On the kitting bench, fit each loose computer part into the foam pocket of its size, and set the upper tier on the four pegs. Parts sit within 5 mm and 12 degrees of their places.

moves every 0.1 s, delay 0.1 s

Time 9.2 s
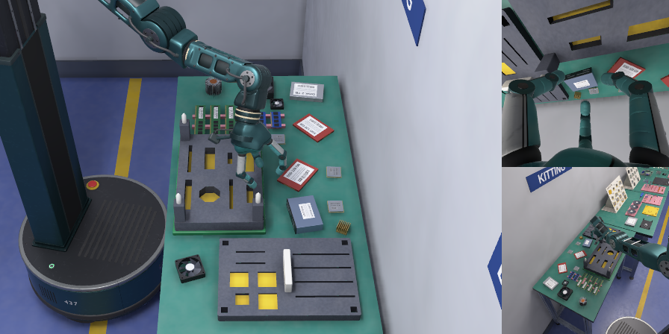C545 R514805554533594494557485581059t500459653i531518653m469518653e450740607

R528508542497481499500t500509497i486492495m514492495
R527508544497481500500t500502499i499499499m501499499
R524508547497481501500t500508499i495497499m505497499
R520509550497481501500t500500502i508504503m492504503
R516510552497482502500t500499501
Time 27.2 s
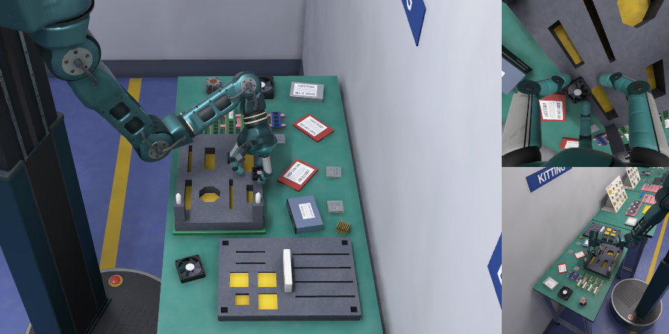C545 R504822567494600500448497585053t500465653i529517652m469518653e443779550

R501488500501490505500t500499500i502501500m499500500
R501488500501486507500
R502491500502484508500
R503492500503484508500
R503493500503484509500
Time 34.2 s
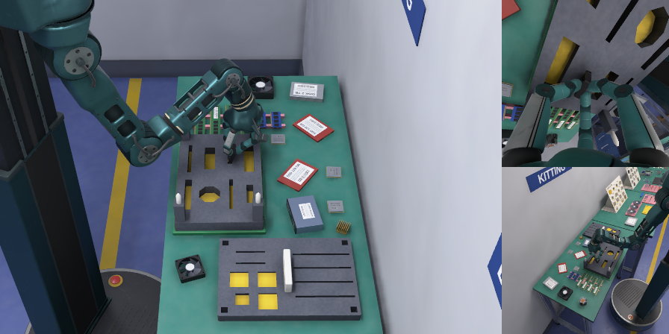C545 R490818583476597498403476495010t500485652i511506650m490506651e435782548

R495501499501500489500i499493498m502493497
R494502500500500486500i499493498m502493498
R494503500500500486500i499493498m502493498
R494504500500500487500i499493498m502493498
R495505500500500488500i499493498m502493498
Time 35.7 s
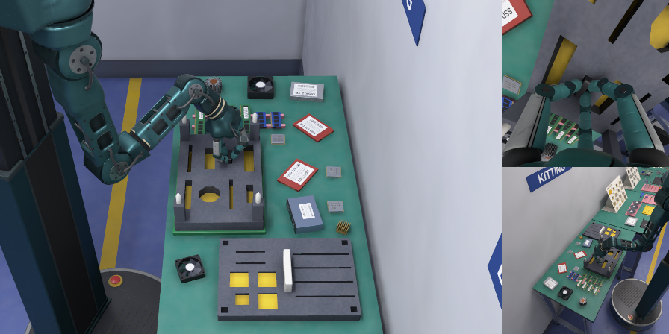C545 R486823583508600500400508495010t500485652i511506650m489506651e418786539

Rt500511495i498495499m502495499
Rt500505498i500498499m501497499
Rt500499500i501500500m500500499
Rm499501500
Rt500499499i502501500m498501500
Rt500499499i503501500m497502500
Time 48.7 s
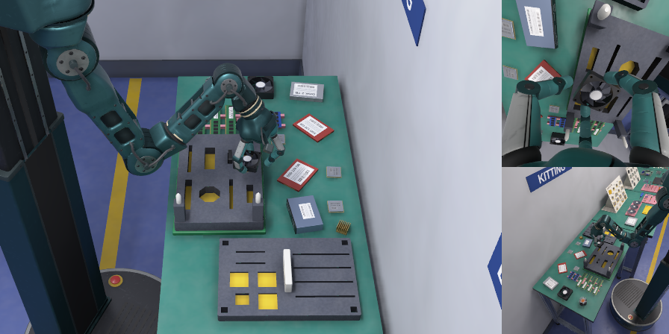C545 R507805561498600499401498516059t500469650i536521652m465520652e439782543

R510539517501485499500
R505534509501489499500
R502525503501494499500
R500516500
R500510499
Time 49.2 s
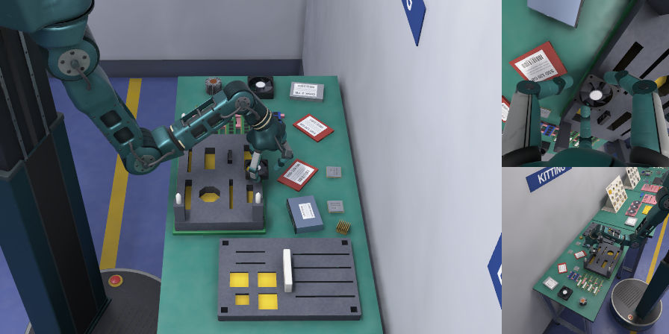C545 R511822568498600500400498496059t500469650i536521652m465520652e436783542

R500505500t500496501i491495498m509495498
Rt500489502i498499500m501499500
Rt500485502i504502500m495503500
Ri504502500m495503500
Ri504502500m495503500
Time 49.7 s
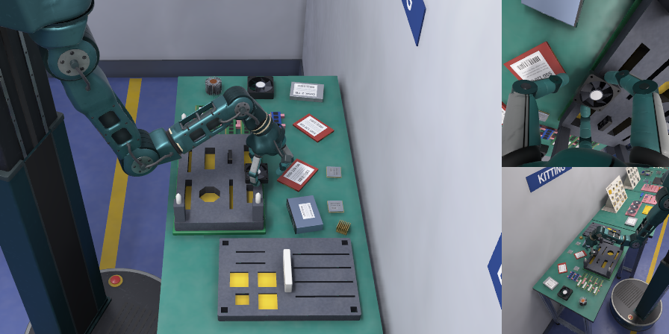C545 R511823568499600500400499497068t500460652i537522652m463521652e435783542

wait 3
Rm500500501
Rm501500500
hold
Ri499500500
R500499499500500501500
R501493499500500506500
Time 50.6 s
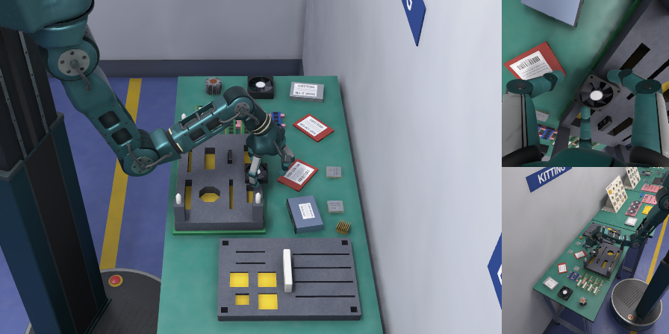C545 R511823568498600500400498497077t500454652i541524652m460523652e435783542

R502486500500500511500t500503500i498499500m502499500
R502485501500500515500t500505500i496498500m504498500
R502488500499500518500i496498500
R502489500499500519500t500505500i496498500m504498500
R501491500500500519500t500500501i499500500m501500500
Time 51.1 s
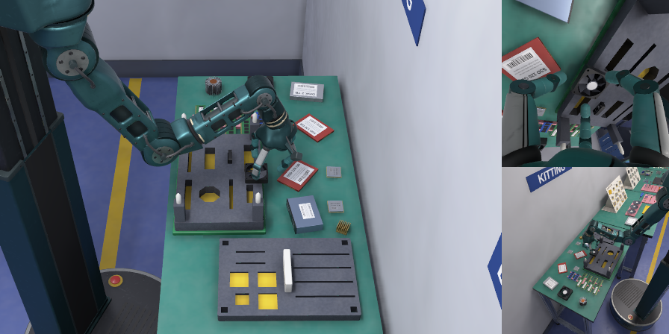C545 R511817568471596499404471497068t500459652i537521652m463521652e451776546

R500496499500501519500t500504499i495497499m505497499
R500502499499501518500t500501500i498499500m502499500
R501507500499500518500t500503500i497498500m503498500
R502511500500500518500t500506499i493496499m507496499
R502514500500500515500t500500501i499500500m500500501
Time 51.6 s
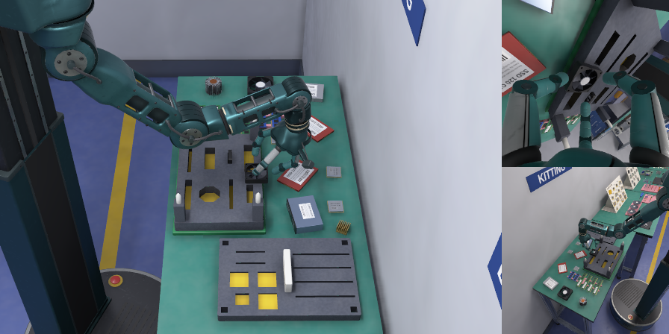C545 R510818567439579499421439498059t500463652i533519652m468519652e468763549

R500516500500500511500t500498500m499501500
R497513500500500506500i503502501
R493508499
R490503499
R488500500
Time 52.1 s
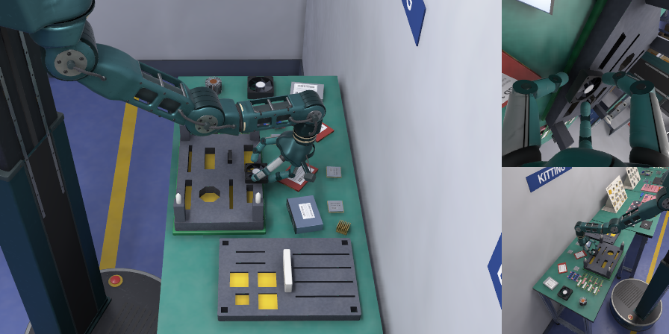C545 R508823567431572499428431498061t500461652i533519653m467519652e472759550

R491497500500500496500
R495493500500500492500
R495489500500500490500
R493488500500500489500
R492489500500500488500
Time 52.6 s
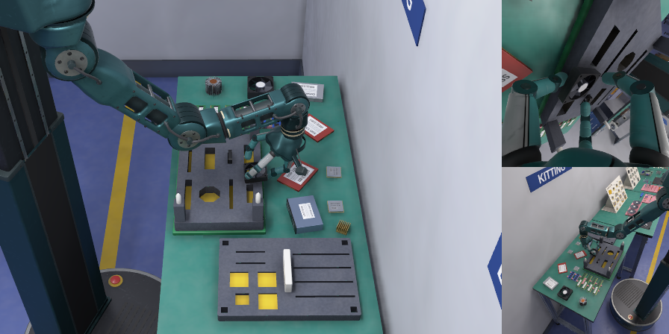C545 R504819567443582499418443498061t500461652i533519653m466519652e460770548

R492491500500500487500
R491493500500500487500
R490494500500500486500
R490495499500500485500
R489496500501500485500
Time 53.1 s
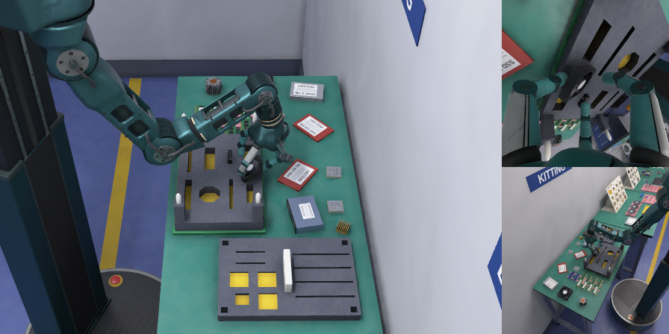C545 R500815567467594499406467498061t500461652i533519653m466519652e445779545

R488498500501500484500
R488499499500500484500
R488499499500500484500
R488499500500500484500t500502500i497498500m502499500
R492499500500500490500t500508500i492496500m507496500
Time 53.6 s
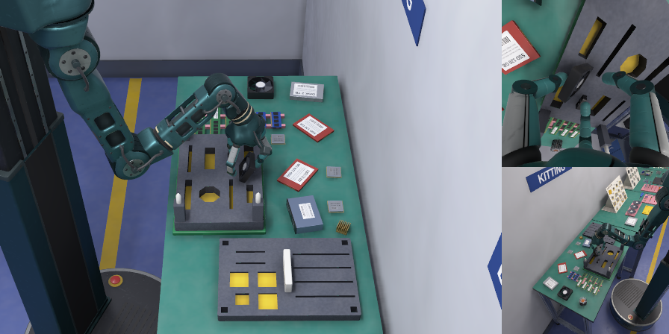C545 R495814567494600500400494498061t500461652i533519653m466519652e430785541

R498498500t500512500i489494500m510494500
R501498500500500500500t500512500i489494500m510494500
R501499500t500512500i489494500m510494500
R500499500t500507500i495497500m509495500
R500498500t500505500i495497499m504498500
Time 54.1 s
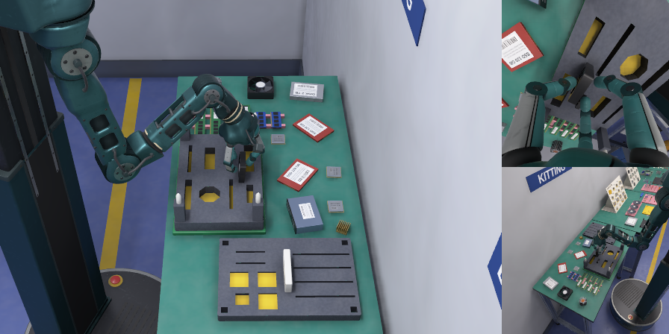C545 R494814567500600500400500498028t500478652i519511653m480511652e424786539

Rt500505500i495497500m506496500
R500499500i495497500
Rt500501500i496497500
Rt500500499i500500499m505497499
Rt500506497i495497497m505497497
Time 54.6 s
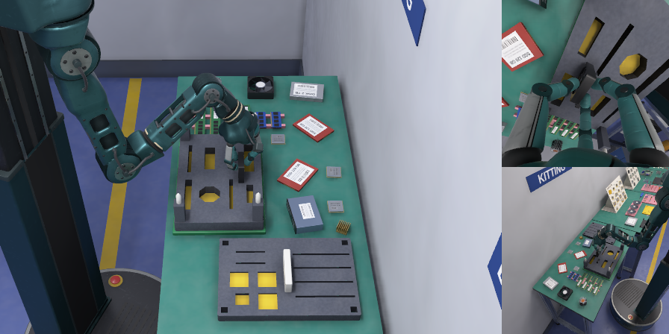C545 R494813567500600500400500498020t500479653i515509653m485509653e425786539

Rt500510496i491495495m508495495
Rt500513495i488492494m510494494
Ri489493495
R500499500t500512495i490494494m510494494
R500496500i491495495m508495495
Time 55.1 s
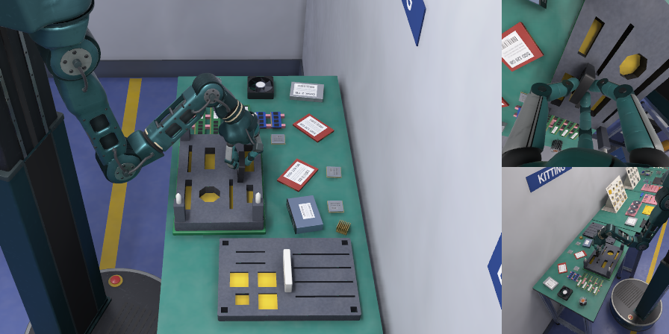C545 R494813567500600500400500498014t500480653i511506651m489506651e425786539

R501495493501500498500m508495496
R504497481502500494500
R506499470503500490500
R507499465503500488500
R506500467503501489500
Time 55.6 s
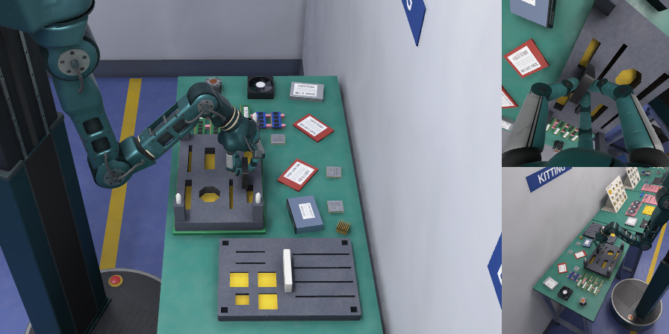C545 R497812556513599504401513498013t500480653i511506651m489506651e417787534

R505500474502501492500
R503500484501500494500
R502500494
hold
hold
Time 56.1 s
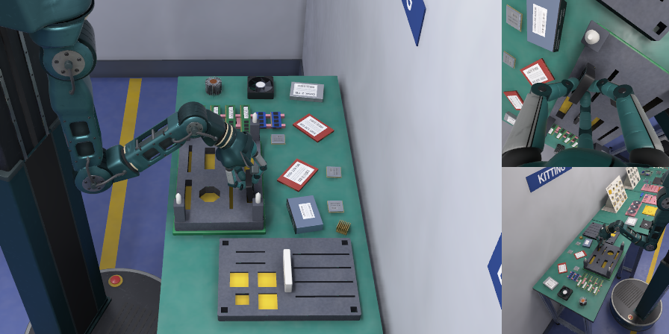C545 R499812548522597506402522499013t500480653i511506651m489506651e411787532

hold
R499501501500500499500
R498502503500501496500
R497502504500501493500
R496502504500500493500
R497503502501500495500
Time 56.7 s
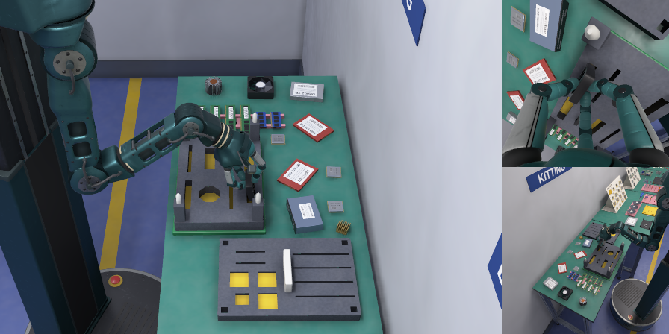C545 R498812550528596506404528500013t500480653i510506651m489506651e405787530

R499504501
R500504499500500500500
R500503499499500501500
R500502501496500500500
R499502504493500500500
